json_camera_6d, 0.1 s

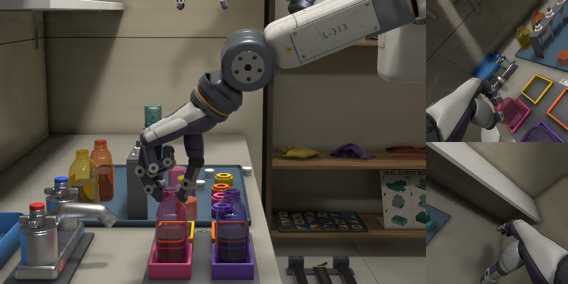R -28 -357 1735, 0 98 19, -99 -3 16, 96, tips 15 -12 123, 21 106 124, 4 106 125, -13 107 122, -28 104 102. L -60 71 954, -5 98 18, 95 10 -28, 15, tips 15 -30 124, 23 -60 125, 6 -60 125, -10 -43 56, -22 -42 51. Base. Camera 377, 0 -98 -19
{"right": {"position": [-0.028, -0.357, 1.735], "rotation": [-0.167, 0.189, -0.968, -0.986, -0.033, 0.164], "gripper": 0.096, "thumb": [0.015, -0.012, 0.123], "index": [0.021, 0.106, 0.124], "middle": [0.004, 0.106, 0.125], "ring": [-0.013, 0.107, 0.122], "little": [-0.028, 0.104, 0.102]}, "left": {"position": [-0.060, 0.071, 0.954], "rotation": [0.293, -0.155, 0.943, 0.955, 0.098, -0.281], "gripper": 0.015, "thumb": [0.015, -0.030, 0.124], "index": [0.023, -0.060, 0.125], "middle": [0.006, -0.060, 0.125], "ring": [-0.010, -0.043, 0.056], "little": [-0.022, -0.042, 0.051]}, "base": [0.000, 0.000, 0.000]}

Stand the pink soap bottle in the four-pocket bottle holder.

{"right": {"position": [-0.028, -0.357, 1.735], "rotation": [-0.167, 0.189, -0.968, -0.986, -0.034, 0.164], "gripper": 0.096, "thumb": [0.015, -0.012, 0.123], "index": [0.021, 0.106, 0.124], "middle": [0.004, 0.106, 0.125], "ring": [-0.013, 0.107, 0.122], "little": [-0.028, 0.104, 0.102]}, "left": {"position": [-0.060, 0.072, 0.954], "rotation": [0.293, -0.155, 0.943, 0.955, 0.098, -0.281], "gripper": 0.018, "thumb": [0.015, -0.028, 0.124], "index": [0.023, -0.062, 0.125], "middle": [0.006, -0.062, 0.125], "ring": [-0.010, -0.043, 0.055], "little": [-0.021, -0.041, 0.052]}, "base": [0.000, 0.000, 0.000]}
